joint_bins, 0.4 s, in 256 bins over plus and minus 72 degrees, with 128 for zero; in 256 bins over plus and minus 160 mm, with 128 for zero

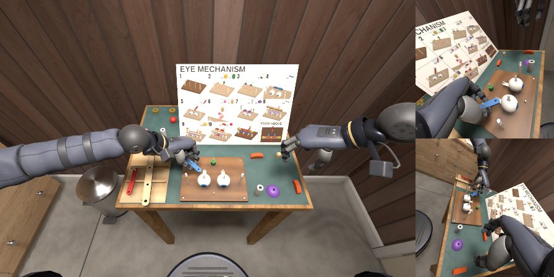R joints 58 85 -65 130 95 -51 -20, 388 -249 1033, 0 0 -100, 50 87 0, 51, tips 15 14 124, 23 79 125, 7 80 125, -10 40 66, -21 40 59. L joints 60 49 -85 116 61 -40 35, 437 50 934, -20 -28 -94, -75 66 -3, 2, tips 15 -34 124, 16 -59 125, 6 -45 64, -10 -41 57, -21 -41 51. Torso joints 767. Base. Head 0 52. Camera 125 0 1472, 61 0 -79, 0 -100 0

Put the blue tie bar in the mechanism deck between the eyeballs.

128 128 128 128 128 128 128 135 128 128 128 128 128 128 128 128 128 128 128 128 128 128 128 107 108 143 140 72 87 200 0 128 128 128 128 128 128 128 127 127 127 127 127 128 127 128 129 128 128 128 128 128
